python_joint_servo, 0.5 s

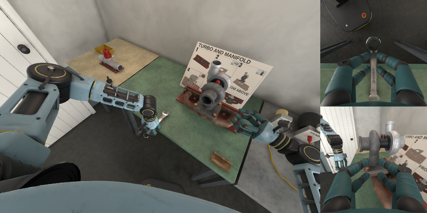R joints -22 34 19 109 122 -59 6, 445 -256 201, 58 82 -5, 82 -58 0, 18, tips 19 -17 132, 19 17 131, -19 17 131, -19 -17 131. L joints 84 34 -118 107 75 -62 -39, 394 118 22, 0 0 -100, 44 90 0, 10, tips 18 13 130, 19 -13 131, -19 -14 131, -19 14 131. Torso joints 802. Base. Head 11 54. Camera 125 14 633, 57 12 -81, 20 -98 0
right.servo_j([-0.381, 0.593, 0.323, 1.896, 2.133, -1.033, 0.110])
right.gripper.move(0.018)
right.move_thumb(0.019, -0.017, 0.132)
right.move_index(0.019, 0.017, 0.131)
right.move_middle(-0.019, 0.017, 0.131)
right.move_ring(-0.019, -0.017, 0.131)
left.servo_j([1.475, 0.599, -2.065, 1.863, 1.311, -1.079, -0.676])
left.gripper.move(0.010)
left.move_thumb(0.018, 0.013, 0.130)
left.move_index(0.019, -0.013, 0.131)
left.move_middle(-0.019, -0.014, 0.131)
left.move_ring(-0.019, 0.014, 0.131)
torso.move(0.802)
base.move(0.000, 0.000, 0.000)
head.move(0.200, 0.943)

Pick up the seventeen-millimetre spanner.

left.servo_j([1.565, 0.538, -1.979, 2.140, 1.212, -1.173, -0.239])
left.gripper.move(0.000)
left.move_thumb(0.018, -0.002, 0.123)
left.move_index(0.019, 0.011, 0.118)
left.move_middle(-0.019, 0.010, 0.118)
left.move_ring(-0.019, -0.011, 0.118)
